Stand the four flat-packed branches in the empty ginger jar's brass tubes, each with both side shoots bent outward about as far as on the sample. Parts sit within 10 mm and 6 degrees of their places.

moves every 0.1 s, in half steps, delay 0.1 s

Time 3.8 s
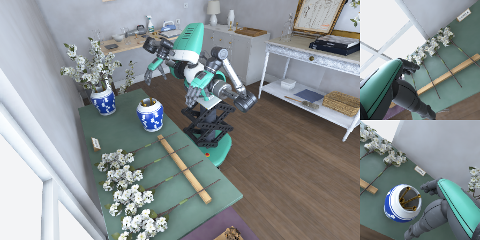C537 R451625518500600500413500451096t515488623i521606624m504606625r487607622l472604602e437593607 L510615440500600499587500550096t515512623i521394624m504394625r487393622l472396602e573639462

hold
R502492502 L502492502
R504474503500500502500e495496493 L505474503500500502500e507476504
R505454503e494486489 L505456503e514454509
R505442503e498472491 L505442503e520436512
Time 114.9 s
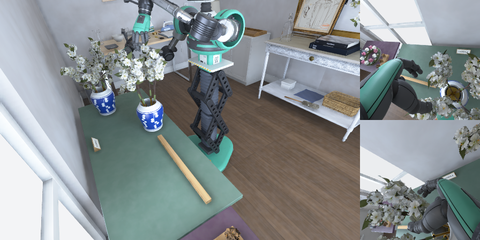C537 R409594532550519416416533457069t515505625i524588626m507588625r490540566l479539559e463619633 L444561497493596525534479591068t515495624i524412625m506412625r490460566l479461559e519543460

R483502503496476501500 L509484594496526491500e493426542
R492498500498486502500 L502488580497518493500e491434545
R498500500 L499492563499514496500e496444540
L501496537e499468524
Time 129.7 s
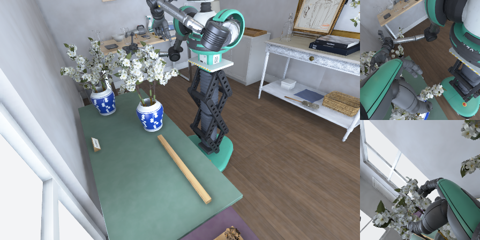C537 R414586562563503422424481438068t515505624i523588626m507588625r490540566l478539559e475622642 L475563521526596506538496408068t515495625i524412625m506412625r490459566l478461559e530552452

R551394451537490540500 L492446439543472488500
R553400450536490542500 L494452442541472488500
R554412448536492542500 L494460442540470486500
R556424444537492540500 L494468442540470486500
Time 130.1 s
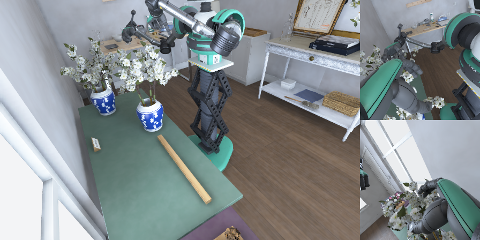C537 R424566552561541433435478427068t515505624i523588626m507588625r490540566l478539559e457606647 L474550510528587541556520419068t515495625i524412625m506412625r490459566l478461559e540556448

R561434443537492540500 L494476442540470486500
R564444438537492540500 L495486444540468486500
R567454432536492542500 L496494442538468485500
R572464427536492542500 L496502442538466485500e552542496
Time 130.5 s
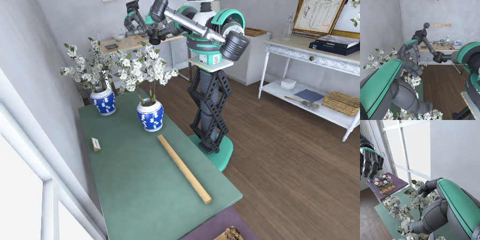C537 R435554541548573451445481418068t515505624i523588626m507588625r490540566l478539559e440586641 L472544499523569569574533441068t515495625i524412625m506412625r490459566l478461559e550561446

R573474423536492542500 L496510442538466485500e553552501
R574486417537492540500 L498520442536464485500e558550504
R573496413537492540500 L500526443534464484500e568534506
R570508410536492542500 L500536443534464484500e567532510
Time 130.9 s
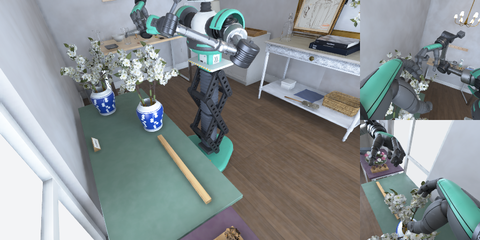C537 R449549527525594476455489411068t515505624i523588626m507588625r490540566l478539559e430567618 L471545488510546588588537471068t515495625i524412625m506412625r490459566l478461559e561570445

R563516411536490542500 L499544445534464484500e571524513
R557526414536490542500e532412394 L499554445532462484500e572514515
R549538422535492540500e541422408 L497564446529462486500e568510518
R540542433531492537500e546426424 L498566451527466487500e559514520
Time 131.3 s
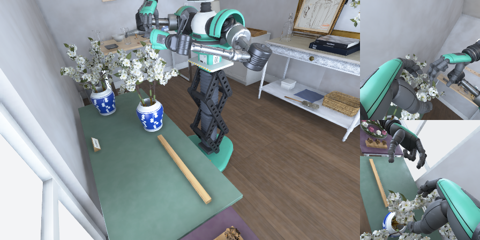C537 R461553510497600503462502407068t515505624i523588626m507588625r490540566l478539559e434549593 L470553477489524596595530503068t515495625i524412625m506412625r490459566l478461559e576575448

R535550438530492535500e552428435 L499572453525468487500e549522522
R532566441532492535500e564426438 L499580455521468486500e542538525
R528580444532492535500e569442434 L498584459519470488500e533554529
R519586459528492532500e557472440 L499578465516474491500e524562532
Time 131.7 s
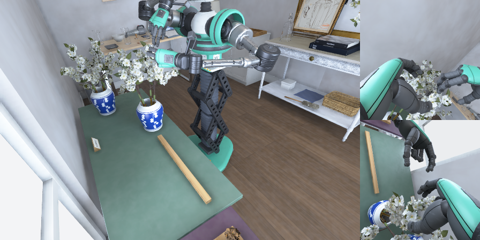C537 R467563497470592525465514407068t515505624i523588626m507588625r490540566l478539559e445534578 L469567467468509594594519530068t515495625i524412625m506412625r490459566l478461559e586579452

R505582475521492525500e536498456 L500560471512480492500e514556529
R490572498512496513500e505514485 L499536485507488495500
R476558516504498503500
R474544525500494498500
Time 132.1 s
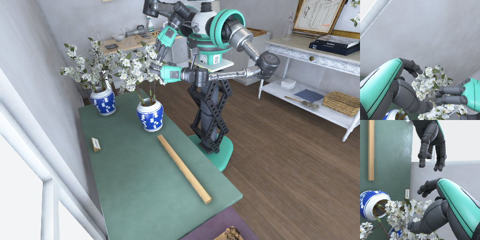C537 R468579492453580538466523409068t515505624i523588626m507588625r490540566l478539559e453531568 L468579460455503589589511545068t515495625i524412625m506412625r490459566l478461559e590590458

R481536523500488498500
R496520518502476498500
R509508516504464499500
R514500519506454499500
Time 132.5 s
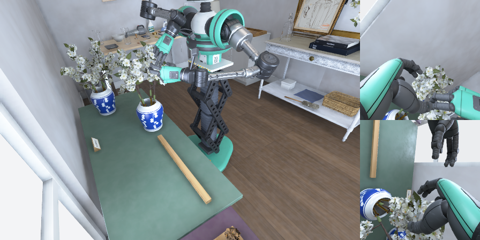C537 R464587496450580534474524406068t515505624i523588626m507588625r490540566l478539559e448535573 L468579461455503589589510545068t515495625i524412625m506412625r490459566l478461559e590590458

R514500523507448497500
R509498526507446497500e472506547
R507498528509446496500e471508551
R505498527509444496500e473510554
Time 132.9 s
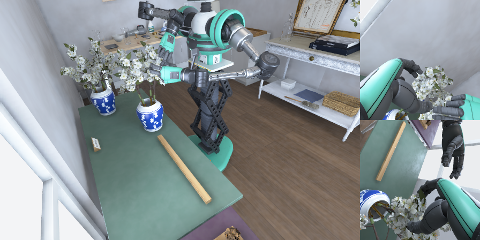C537 R467587500442579519508528404068t515505624i523588626m507588625r490540566l478539559e442536582 L468579461455503589589511545068t515495625i524412625m506412625r490459566l478461559e590590458

R503498527509444496500e473518554
R499498526507446495500
R497498526507446495500
R492498527507444495500
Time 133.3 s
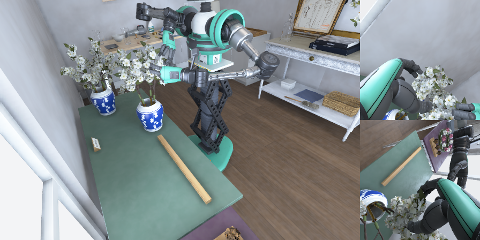C537 R468586505440580500545533417068t515505624i523588626m507588625r490540566l478539559e436539593 L468579461455503589589511545068t515495625i524412625m506412625r490459566l478461559e590590458

R488496526509444496500
R485494523509444496500
R485494521509444496500
R481496521509444494500
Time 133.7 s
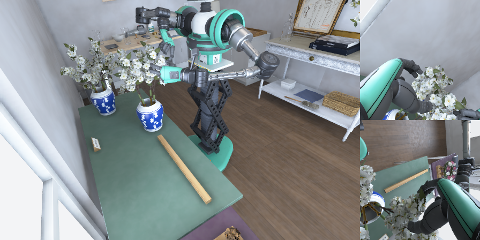C537 R466586509447583481574535442068t515505624i523589626m507588625r490540566l478539559e432545602 L468579461455503589589511545068t515495625i524412625m506412625r490459566l478461559e590590458

R479496520509446494500
R476494518509450496500e496520511
R477494514507454495500e497514504
R479496512507462495500e500506500
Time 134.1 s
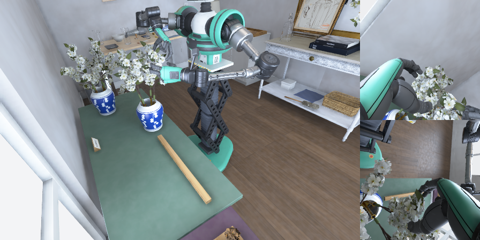C537 R462585513460586469591534476068t515505624i523589626m507588625r490540566l478539559e431551606 L468579461455503589589510545068t515495625i524412625m506412625r490459566l478461559e590590458

R484496509507470497500e501502496
R491502506504484499500e501506496
R498492500500494500500e499504496
R500498500e500498500
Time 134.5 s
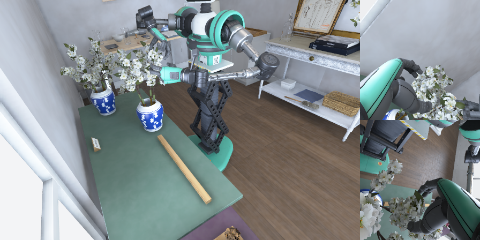C537 R459584514470588464595532498068t515505624i523589626m507588625r490540566l478539559e431553606 L468579461455503589589510545068t515495625i524412625m506412625r490459566l478461559e590591458

Re500496498
hold
hold
hold
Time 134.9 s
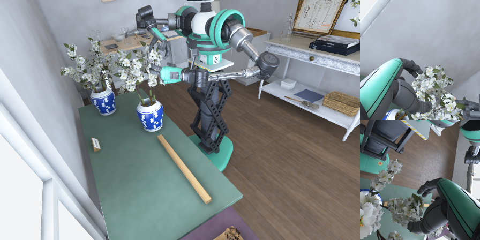C537 R460584514469588464595532498068t515505624i523589626m507588625r490540566l478539559e431553606 L468579461455503589589511545068t515495625i524412625m506412625r490459566l478461559e590590458

hold
Rr500500501 L500500500
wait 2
R500502500t500503500i500499499m500497500 L500500500
Rt500505500i500497499m500495500
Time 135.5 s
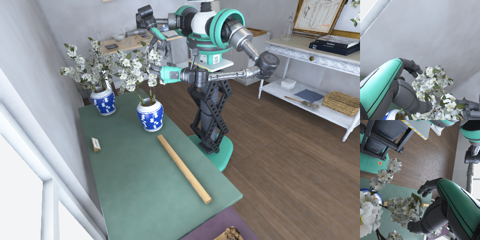C537 R459584514469588464595532498068t515505624i523588626m507588625r490540566l478539559e431553606 L468579461455503589589510545068t515495625i524412625m506412625r490459566l478461559e590590458

R502502500i500496500
Rt500505500i500494500m500495500
Rt500504500i500494500m500495500
R500500500t499504500i500495500m500495500
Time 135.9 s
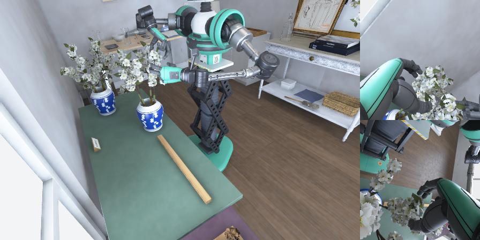C537 R460585514469588464595532498057t516511624i523583625m507582625r490540566l478539559e431553606 L468579461455503589589511545068t515495625i524412625m506412625r490459566l478461559e590590458

Rt499504500i500495500m500495500
Rt500504500i500495500m500495500
Rt500499500i501500500m500495500
Ri500501500m500495500
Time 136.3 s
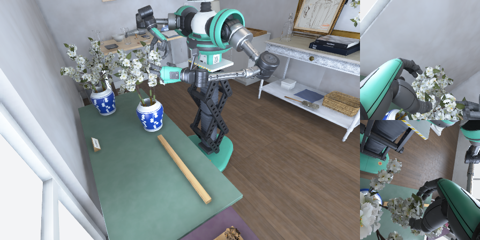C537 R460585514469588464595532498050t515513625i524579625m507576625r490540566l478539559e431553606 L468579461455503589589511545068t515495625i524412625m506412625r490459566l478461559e590590458

Rt500501500i500499500m499500500
Rt500508500i499497500m500499500r500500498l501500499
Rr500500497l501500497
Ri500497500
Ri500496500m500497499r500500497
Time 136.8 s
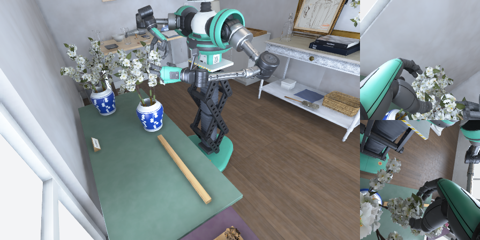C537 R460585514469588464595532498049t515514625i523579625m506575625r490540564l479539558e431553606 L468579461455503589589511545068t515495625i524412625m506412625r490459566l478461559e590590458

R504504509504502503500r500500497l500501498
R509510524507504506500
R513514537511508506500r500501497l500501498
R513520544513510507500
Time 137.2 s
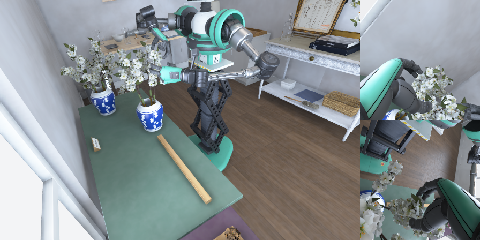C537 R461586517466588467594534497049t514513625i524578626m506574625r490540561l479540555e431552607 L468579461455503589589510545068t515495625i524412625m506412625r490459566l478461559e590590458

R513526548514512509500
R514530550516514510500
R512536549517516508500
R511540545515516507500e500496520
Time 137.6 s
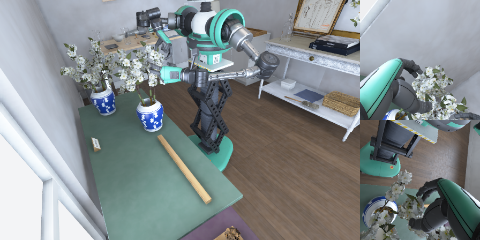C537 R463591528459589479591541492049t515513625i524578626m506574625r490541560l479540554e431551611 L468579461455503589589511545068t515495625i524412625m506412625r490459566l478461559e590590458

R510540543515516507500
R507540536513516505500
R504536529512514502500
R503534525510512502500
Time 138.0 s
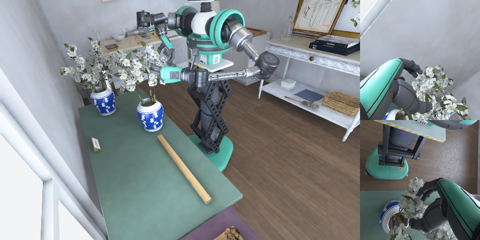C537 R465599537453588493588546486048t515513625i524578626m506574625r490541560l479540554e431551614 L468579461455503589589511545068t515495625i524412625m506412625r490459566l478461559e590590458

R503524517505508503500
hold
hold
hold
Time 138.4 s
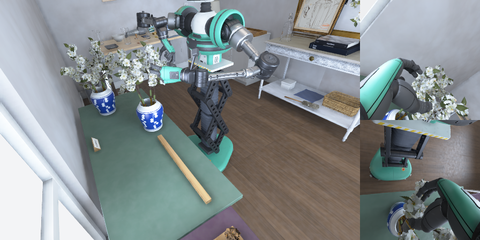C537 R465603540452587498587547484048t515513625i524577626m506574625r490541560l479540554e430552615 L468579461455503589589511545068t515495625i524412625m506412625r490459566l478461559e590590458

Rt500504499i500499499m500499500r500501499 L497510516500502498500e499510504
Rt500501500i500499500r500500499 L492522531499502494500e498520510
Rt500499500i500501500m500501500r500499500 L487530544499500494500e497532516
R500496500t500498500i500502500m500502500r500499500 L484532548499498494500e496536520
R512478502t500498500i500503500m500503500 L481538553499496494500e496534520
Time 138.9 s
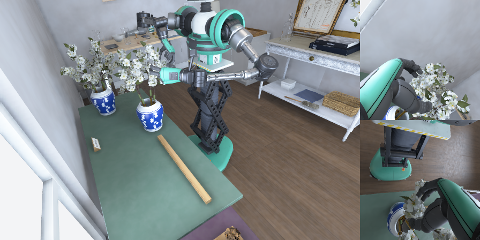C537 R465602540452588498587547484049t515512625i524578625m506575625r490541559l479540554e430552615 L466583466455504589589508544068t515495625i524412625m506412625r490459566l478461559e589594460

R524454503500502500500t500497500i500503500m500503500 L477538552497494493500e498520512
R532432503498502498500t500493500i500508500m500510500r500500502l500500502 L476536548499490494500
R531418506497506493500i500508500m500511500r500501503l500499503 L475530542499488496500
R522402511491514486500t500496500r500500504l501498503e508466522 L470520545
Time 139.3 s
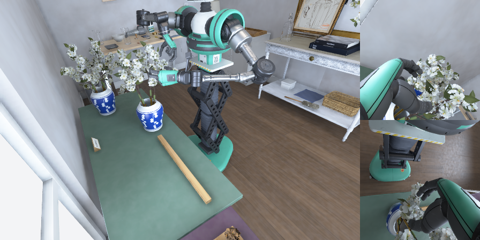C537 R469595540452588498587547483057t515509625i524582625m506579625r490540560l479540554e431549614 L462591476452507587588504548068t515495625i524412625m506412625r490459566l478461559e589599462

R511396517486520481500r500500504l501499503e507474544 L467512550500496500500
R500404518484522476500r500499503e508484551 L466506554
R494422519486522477500r500500502e506496550 L469504553500500500500
R491436514488520479500l500500501e506500542 L472500539498508500500
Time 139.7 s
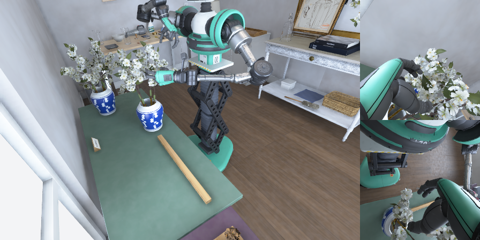C537 R473575542463593495589534469068t515505625i524588625m506588625r490540565l479539558e432543620 L455594486449507585586504551068t515495625i524412625m506412625r490459566l478461559e585600461

R492450511491518484500e505500536 L477498524496514501500
R495472505494512491500 L488500508496512501500
R500490500r500500501 L496500501
hold
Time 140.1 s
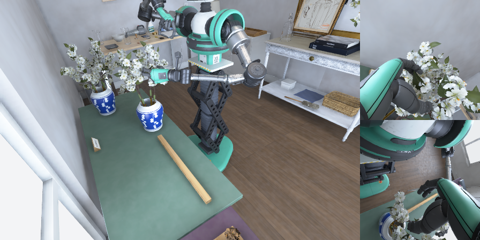C537 R472565545473596492587521456068t515505625i524588625m506588625r490540565l479539559e434543628 L451595492454508589589505545068t515495625i524412625m506412625r490459566l478461559e578601460

hold
hold
hold
L507498506t500497500i500506501m500505500
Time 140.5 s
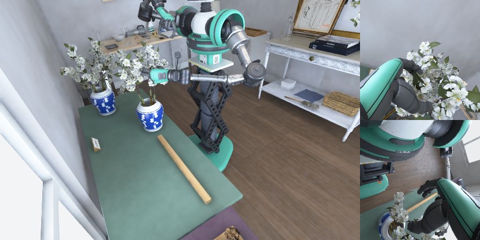C537 R472565545473596492587521456068t515505625i524588625m506588625r490540566l479539559e434543628 L451594492455509589589506545068t515495625i524412625m506412625r490459566l478461559e578601460

L512498511
Lt500497500m500505500
Lt500497500i500504500m500505500
L502500500t500497500i500504500m501500500
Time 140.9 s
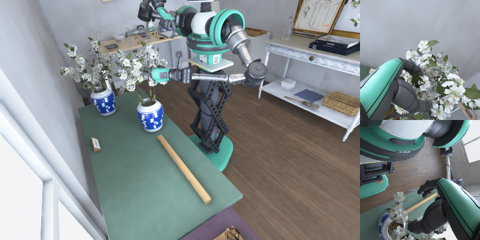C537 R472565545473596492587521456068t515505625i524588625m506588625r490540566l479539559e434543628 L452594493455509589589505545060t515492625i524418626m506416625r490459566l478461559e580601460

Lt500497500i500505500m500499500
Lt500496500i500506500
Li500500499
Lt500496500
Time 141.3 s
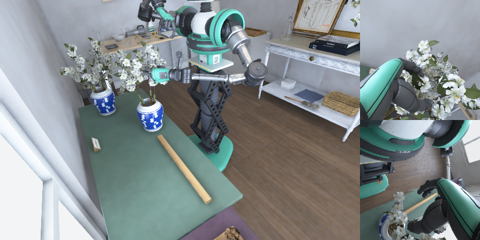C537 R472565545473596492587521456068t515505625i524588625m506588625r490540566l479539559e434543628 L452594493455509589589505545054t515488625i524422626m506416625r490459566l478461559e580601460

Lt500499500i500503500m500501500
Lt500495500i499506500m500503500r500500498l500500499
Lr500500497l501500497
Lt500495499i499506499m500503499
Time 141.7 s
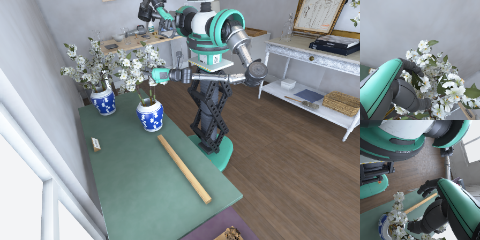C537 R472565545473596492587521456068t515505625i524588625m506588625r490540566l479539559e434543628 L452594493455509589589506545052t515487625i524422626m506418625r490459565l478461559e580601460

Lt500494499m500502499r500500497
R498496502500500498500 L498500498502500498500r499500497l500499498
R493480505498508491500 L492506488509502496500m500501500
R484464507493518484500 L487512475516504493500r500499498l500499498
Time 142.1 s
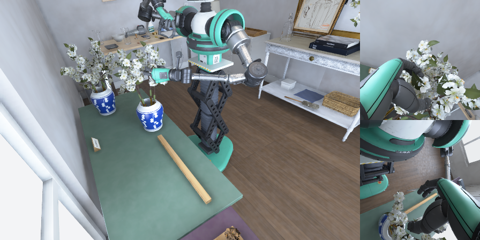C537 R472564545474596493587520456068t515505625i524588625m506588625r490540566l479539559e434543628 L452594493455508589589504545050t515487624i524423625m506420625r490459561l479460555e580601460

R475454511488524479500 L483518466522504492500
R467452514487528475500 L477524461526506491500
R455456511488532471500 L472530456529506488500
R445464509488536467500 L471534453531508486500
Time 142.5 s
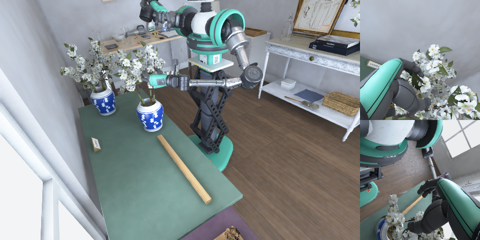C537 R467555547488599488580503440068t515505625i524588625m506588625r490540566l479539559e435545635 L449597485458495591591493541050t515487624i524423625m506420625r490459560l479460554e575605462

R435478507488538467500 L471540453533508486500
R428490504488538467500e518522551 L470544457533508486500
R420506500488538467500 L471546461533506486500
R415520497490538467500 L472546466531506486500
